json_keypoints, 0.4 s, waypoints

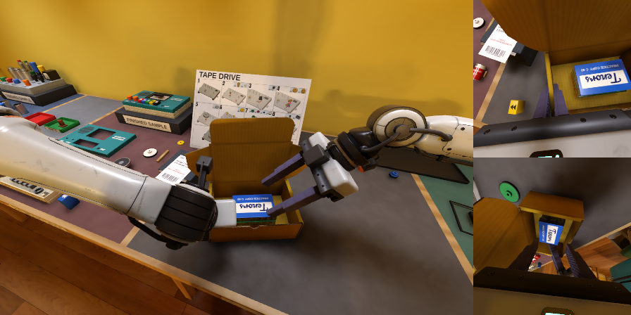R 396 -138 113, 16 63 -76, -99 14 -9, 71. L 419 9 32, 50 -7 -86, -13 -99 0, 9. Base. Camera 152 -14 456, 75 -13 -65, -17 -99 0
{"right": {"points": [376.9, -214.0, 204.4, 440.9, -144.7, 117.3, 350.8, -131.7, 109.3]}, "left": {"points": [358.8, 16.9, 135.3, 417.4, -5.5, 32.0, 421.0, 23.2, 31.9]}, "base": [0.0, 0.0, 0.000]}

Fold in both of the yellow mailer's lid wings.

{"right": {"points": [375.9, -329.0, 216.2, 404.1, -247.3, 132.3, 383.9, -244.1, 131.2]}, "left": {"points": [359.7, 17.6, 131.0, 417.7, -3.3, 27.2, 421.0, 23.0, 27.1]}, "base": [-0.1, 0.0, 0.000]}
